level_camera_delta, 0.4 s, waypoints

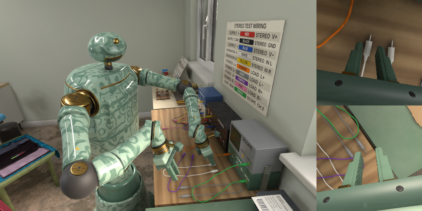R 32 549 552, 38 92 -14, -35 0 -94, 23. L 238 672 760, 41 91 3, 3 1 -100, 23. Base. Camera 707, -3 41 91, 100 7 0

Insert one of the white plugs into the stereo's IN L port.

R500500500 L500520501500501500500 B500500500
